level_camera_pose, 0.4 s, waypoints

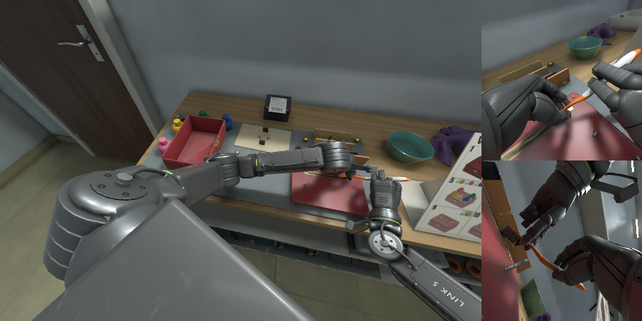R 418 453 279, 59 37 72, -22 -78 58, 6, tips 13 30 105, 20 48 105, 5 49 105, -9 36 47, -18 35 43. L 363 486 314, 44 87 -23, -46 0 -89, 4, tips 12 -31 104, 20 -47 105, 5 -47 105, -8 -33 56, -18 -33 50. Base. Head 38 52. Camera 1310, 0 79 61, 100 0 0
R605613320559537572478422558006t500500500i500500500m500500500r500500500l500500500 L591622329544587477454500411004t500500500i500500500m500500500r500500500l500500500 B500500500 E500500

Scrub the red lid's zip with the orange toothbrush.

R604613320559537572479422558000t501512495i499494498m499495498r500499500 L590621329545587477455500411000t500496500i500501500m501502499l500500501
